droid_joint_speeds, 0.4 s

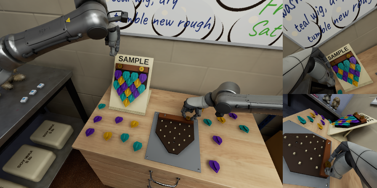R joints 67 65 -89 112 81 -29 -5, 595 -196 47, -1 -2 -100, 40 91 -2, 9, tips 16 33 134, 17 70 135, 7 48 68, -11 45 61. L joints 74 55 -48 119 61 -97 71, 654 163 362, 0 0 -100, -100 0 0, 5, tips 17 -35 122, 19 -66 124, 7 -47 80, -11 -44 71. Torso joints 731. Base. Camera 137 9 634, 72 7 -69, 9 -100 0

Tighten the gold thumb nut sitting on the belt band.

[-0.85, -0.18, 0.81, 0.29, -1.79, -0.99, 2.30, 1.00, 0.000, 0.000, 0.000, 0.000, 0.000, 0.000, 0.000, 0.000, 0.000, 0.000, 0.003, -0.001, 0.00, 0.01, 0.01, 0.00, 0.01, 0.00, 0.00, 0.96, 0.000, 0.000, 0.000, 0.000, 0.000, 0.000, 0.000, 0.000, 0.000, 0.000, 0.000, 0.000, -0.003, 0.000, 0.000, 0.000]
